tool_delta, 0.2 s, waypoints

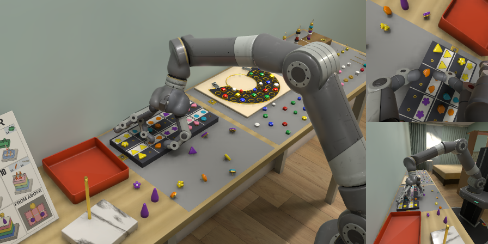R -29 909 1123, -23 90 -36, -93 -10 35, 26, tips 0 -26 158, 30 122 159, 0 23 160, -30 123 158. Base. Camera 939, 3 59 81, 100 -5 0

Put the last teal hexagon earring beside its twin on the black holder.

R502500496500500500501t500500500i500502498m500500500r500501499 B500500500
